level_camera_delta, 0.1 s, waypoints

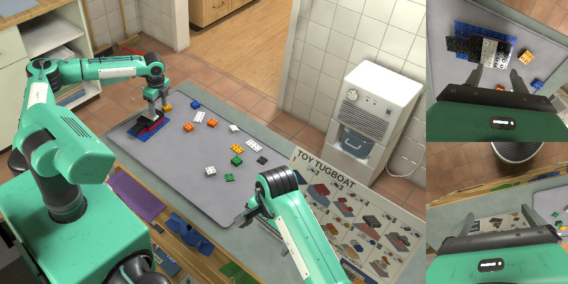R 144 902 540, 0 100 0, -69 0 72, 110. L -206 1072 1216, 0 100 -1, 53 1 85, 63. Base. Camera 1158, 1 72 69, 100 -1 0

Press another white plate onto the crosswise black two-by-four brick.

R500500500 L573505514500486500510 B501500500
